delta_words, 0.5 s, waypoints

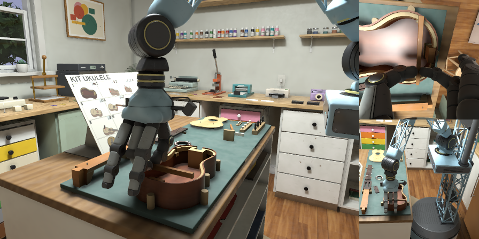R -62 228 524, -1 100 -7, -47 -6 -88, 3, tips 0 -16 157, 30 99 175, 0 11 160, -30 101 174. Base. Camera 307, 0 22 98, 100 -1 0

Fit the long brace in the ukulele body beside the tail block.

R right 2 down 2 away 1 tipaway 2 tipright 4 close 3t500503498i500500500m500494496r500500500
